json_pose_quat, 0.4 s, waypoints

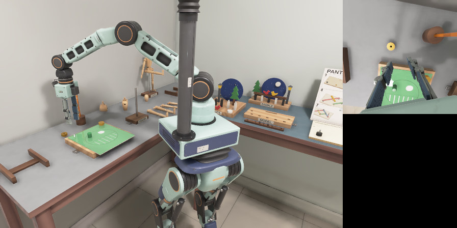R 403 505 978, 0 0 -100, 80 -60 0, 46. Base. Camera -712 491 1438, 83 -40 -40, -43 -90 1
{"arm": {"position": [0.403, 0.505, 0.978], "rotation": [0.002, -0.894, -0.449, 0.000], "gripper": 0.046}, "base": [0.000, 0.000, 0.000]}

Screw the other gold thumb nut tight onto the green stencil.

{"base": [-0.015, 0.036, 0.000]}
